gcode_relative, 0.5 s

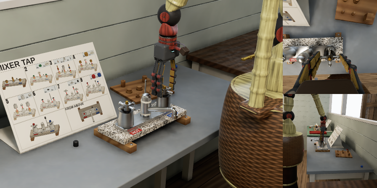R 399 179 136, 0 0 -100, 19 -98 0, 71. Base. Camera -809 1242 810, 72 -57 -40, -60 -80 4

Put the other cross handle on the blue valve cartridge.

G91 G1 X-0.2 Y0.0 Z-0.8 A0.1 B-0.1 C0.0 S82.3
